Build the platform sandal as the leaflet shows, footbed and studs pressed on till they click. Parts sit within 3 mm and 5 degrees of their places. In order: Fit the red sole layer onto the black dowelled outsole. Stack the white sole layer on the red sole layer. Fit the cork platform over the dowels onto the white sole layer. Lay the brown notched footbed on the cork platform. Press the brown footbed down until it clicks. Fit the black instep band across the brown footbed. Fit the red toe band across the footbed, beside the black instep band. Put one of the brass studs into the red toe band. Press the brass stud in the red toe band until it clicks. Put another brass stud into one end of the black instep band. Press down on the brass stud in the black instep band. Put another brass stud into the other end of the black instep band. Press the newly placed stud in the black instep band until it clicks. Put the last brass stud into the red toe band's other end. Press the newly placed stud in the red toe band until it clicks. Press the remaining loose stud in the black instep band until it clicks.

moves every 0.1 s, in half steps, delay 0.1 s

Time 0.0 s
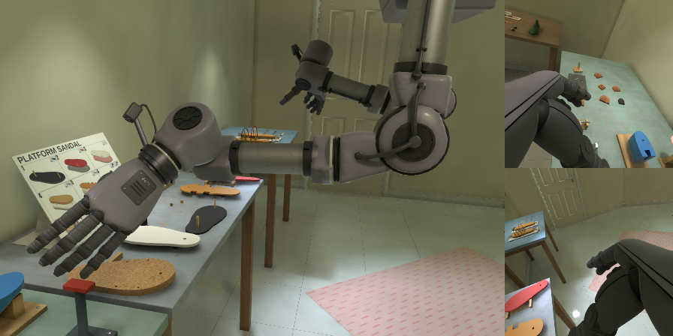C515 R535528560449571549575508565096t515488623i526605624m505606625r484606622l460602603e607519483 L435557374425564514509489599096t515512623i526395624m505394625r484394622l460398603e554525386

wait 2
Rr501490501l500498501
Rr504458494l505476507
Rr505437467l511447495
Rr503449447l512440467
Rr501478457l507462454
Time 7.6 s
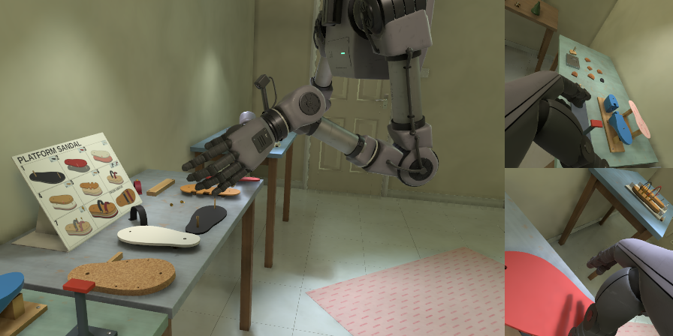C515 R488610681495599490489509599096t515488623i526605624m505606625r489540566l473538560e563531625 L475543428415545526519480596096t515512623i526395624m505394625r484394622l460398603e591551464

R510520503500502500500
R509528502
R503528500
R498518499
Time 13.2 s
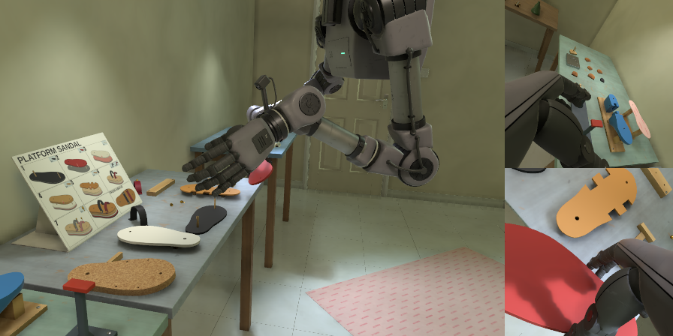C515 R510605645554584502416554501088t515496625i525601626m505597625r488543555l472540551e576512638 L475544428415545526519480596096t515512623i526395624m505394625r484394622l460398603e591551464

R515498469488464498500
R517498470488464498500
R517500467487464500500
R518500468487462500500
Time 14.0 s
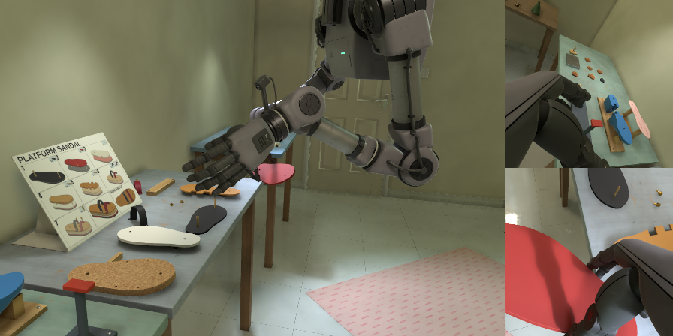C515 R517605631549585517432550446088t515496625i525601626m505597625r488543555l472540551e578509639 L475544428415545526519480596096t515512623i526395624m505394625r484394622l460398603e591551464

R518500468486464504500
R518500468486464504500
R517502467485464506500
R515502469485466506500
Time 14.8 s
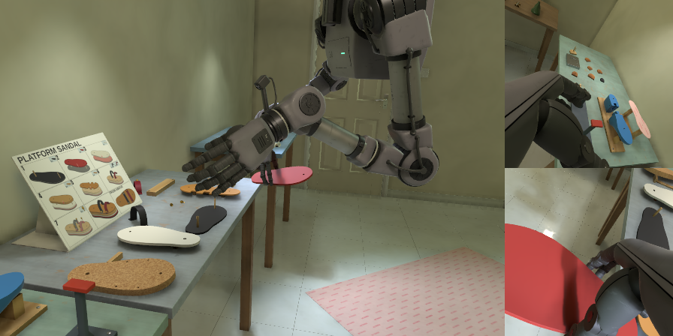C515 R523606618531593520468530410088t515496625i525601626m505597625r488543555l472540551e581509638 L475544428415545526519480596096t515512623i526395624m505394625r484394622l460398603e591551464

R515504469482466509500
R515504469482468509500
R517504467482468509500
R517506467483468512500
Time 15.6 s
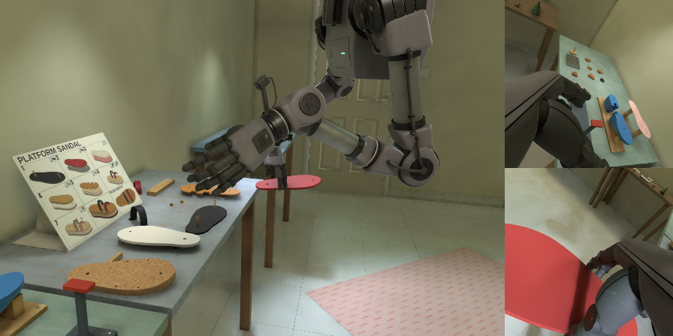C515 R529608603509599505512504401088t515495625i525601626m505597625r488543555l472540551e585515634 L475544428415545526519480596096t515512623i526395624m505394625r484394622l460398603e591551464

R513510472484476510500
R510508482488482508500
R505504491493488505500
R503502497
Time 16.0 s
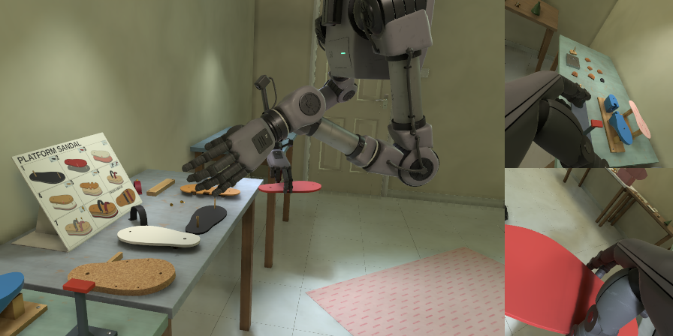C515 R531610598502600496528496404088t514495625i525601626m505597625r488543555l472540551e587519630 L475544428415545526519480596096t515512623i526395624m505394625r484394622l460398603e591551464

hold
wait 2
B500500502
Rt504536501i499480503 B499498508
B499495518
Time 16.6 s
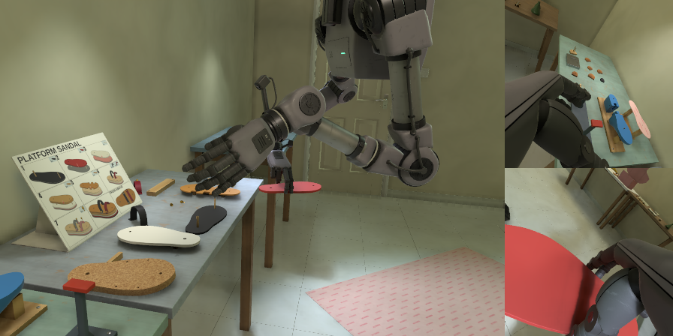C515 R532610598502600495529495405088t514496625i525601626m505597625r488543555l472540551e587520629 L475544427415545526518480596096t515512623i526395624m505394625r484394622l460398603e591551464

B499492528
B498490537
B498487546
B498485554
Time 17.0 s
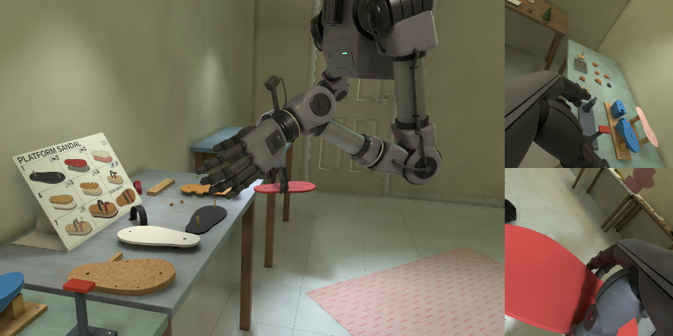C515 R525610597502600496536495407089t515495625i525601626m505596625r488543555l472540551e579520633 L482544423413545520511480597096t515512623i526395624m505394625r484394622l460398603e595551468

B497483562
B497481567
R501500498 B497479574
B497478578
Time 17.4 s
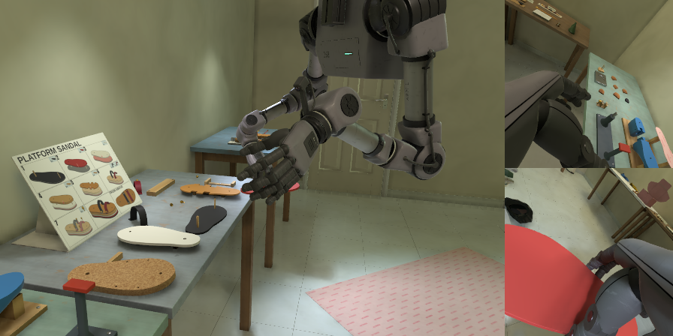C515 R512611594503600496552495415089t515495625i525601626m505596625r488543555l472540551e558520639 L499544415411545504494480598096t515512623i526395624m505394625r484394622l460398603e602551479

B497478580
R501500498497500500500 B497477582
B497477583
R499500502500500500500 B497477582
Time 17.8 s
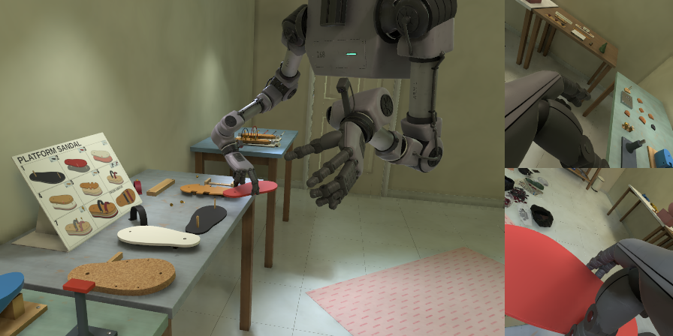C515 R494611587504600496571495430089t515495625i525601626m505596625r488543555l472540551e528520641 L523544410412545483471480594096t515512623i526395624m505394625r484394622l460398603e609551496

B497477583
B497478579
B498479576
B498480571
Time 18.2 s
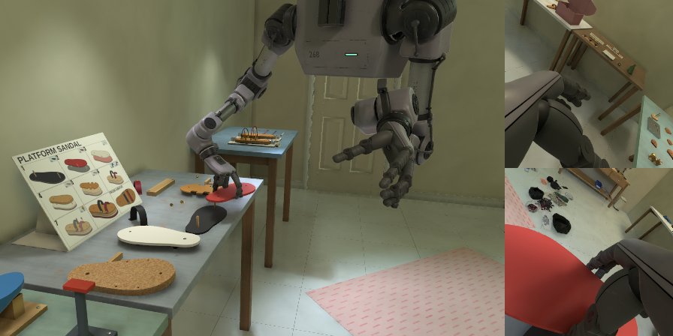C515 R478611575504600497586495449089t515495625i525601626m505596625r488543555l472540551e498520636 L549544411419545463450480584096t515512623i526395624m505394625r484394622l460398603e611551515

B497482565
B497483559
B498486551
B498488543
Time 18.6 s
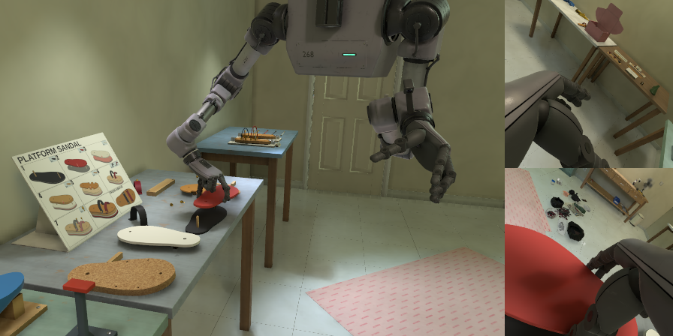C515 R468611564505600498593495464089t515495625i525601626m505596625r488543555l472540551e475520627 L567544415427545449436480574096t515512623i526395624m505394625r484394622l460398603e610551530

B498491534
B499493524
B499496514
hold
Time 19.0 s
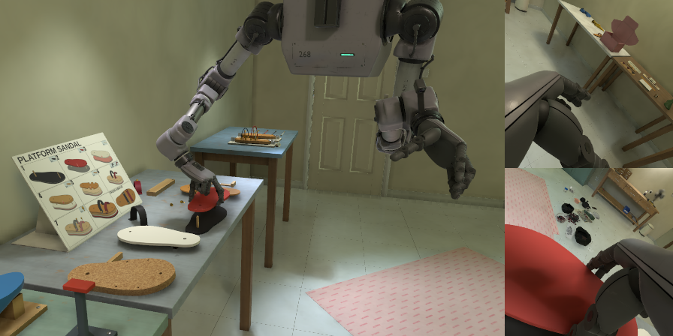C515 R462611556505600499597495476089t515495625i525601626m505596625r488543555l472540551e464520620 L579544420434545440427480565096t515512623i526395624m505394625r484394622l460398603e608551538

hold
hold
hold
hold
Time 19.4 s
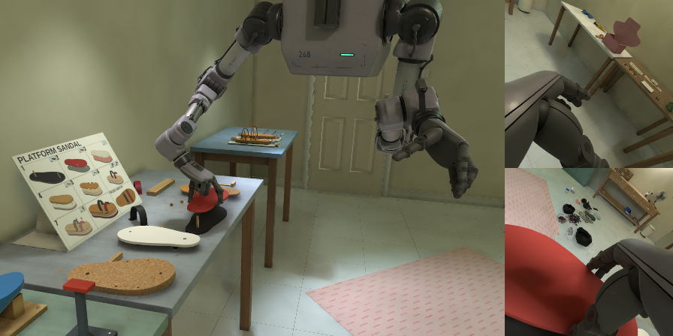C515 R462611555505600499597495477089t515495625i525601626m505596625r488543555l472540551e463520619 L580544420434545440427480565096t515512623i526395624m505394625r484394622l460398603e607551538

hold
R493506499503500497500
R488512498505502497500
R494520498
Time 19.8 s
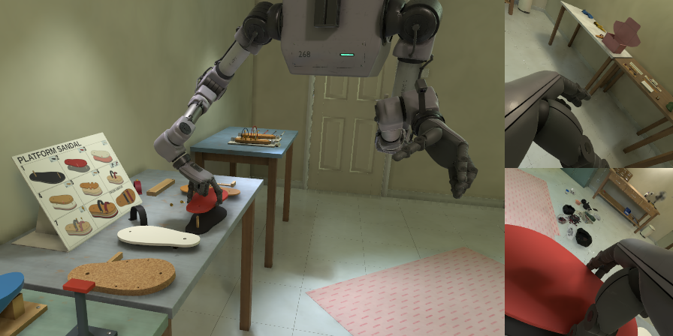C515 R461611555506600500597494477089t515495625i525601626m505596625r488543555l472540551e463521619 L580544420434545440427480565096t515512623i526395624m505394625r484394622l460398603e607551538

R500524500
R502520501
hold
hold
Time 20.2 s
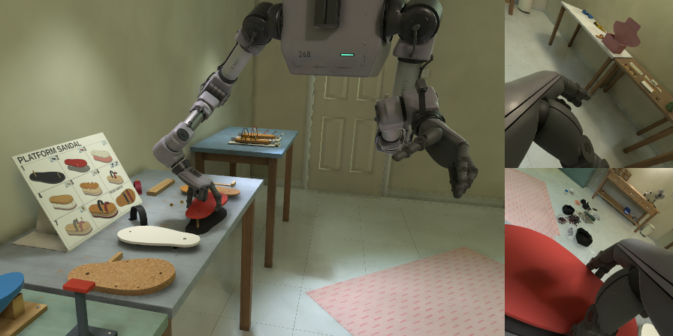C515 R461615555507600501597494476089t515495625i525601626m505596625r488543555l472540551e467526616 L580544420434545440426480565096t515512623i526395624m505394625r484394622l460398603e607551538

Rt502536501i499481503m499481499
hold
R500500497
R498502496500498500500
R498504496
R498506499
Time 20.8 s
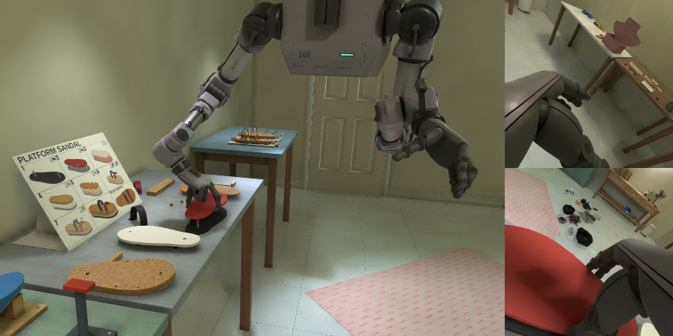C515 R461616555507600501597494476089t515495625i525601626m505596625r488543555l472540551e467527616 L580544420434545440427480565096t515512623i526395624m505394625r484394622l460398603e607551538

R500506500
R500508500
R500508500
R500512500
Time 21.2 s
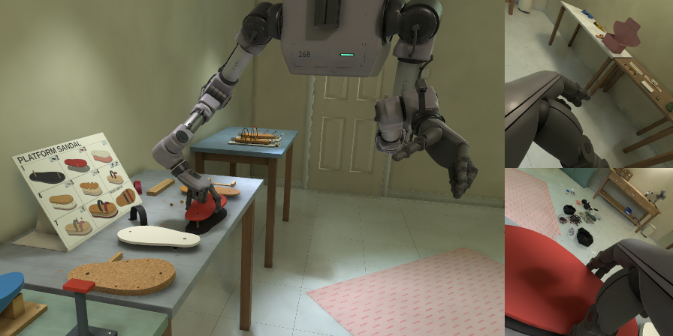C515 R461617555507600501597494477089t515495625i525601626m505596625r488543555l472540551e468528615 L580544420434545440427480565096t515512623i526395624m505394625r484394622l460398603e607551538

R500516500
R500522500
R500524500
R500524500
